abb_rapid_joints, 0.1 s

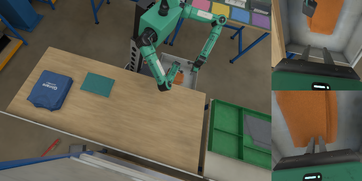R joints 59 16 -112 103 52 -71 77, 365 3 711, 0 0 -100, 39 -92 0, 13. L joints 88 28 -119 103 79 -55 -80, 534 90 848, 5 -10 -99, -36 93 -11, 41. Torso joints 697. Base. Camera 458 -928 2123, -18 33 -93, 77 63 8
T_ROB_R: MoveAbsJ [59.4,15.9,-111.6,103.0,51.9,-71.0,77.0], vmax, fine, tool0;
T_ROB_R: g_MoveTo 13.4;
T_ROB_L: MoveAbsJ [88.3,28.0,-118.9,102.9,78.7,-55.4,-79.7], vmax, fine, tool0;
T_ROB_L: g_MoveTo 41.4;
Set_torso [696.7];
Set_base [0.0,0.0,0.0];

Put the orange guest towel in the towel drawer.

T_ROB_R: MoveAbsJ [59.1,15.8,-111.7,102.7,51.6,-70.8,76.9], vmax, fine, tool0;
